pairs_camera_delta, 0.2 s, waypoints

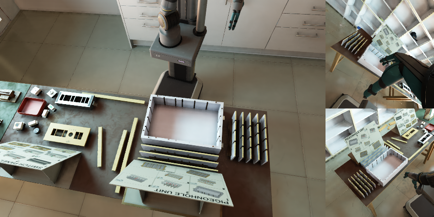R 325 -399 950, 8 47 88, -36 84 -42, 81, tips 13 -10 103, 18 89 104, 3 90 105. Base. Camera 1079, -8 -47 -88

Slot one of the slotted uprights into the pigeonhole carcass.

position x=+1 y=+3 z=-1 rotation rx=+0.2 ry=+0.0 rz=+0.0 | base forward=+76 left=+54 turn_left=+5.5
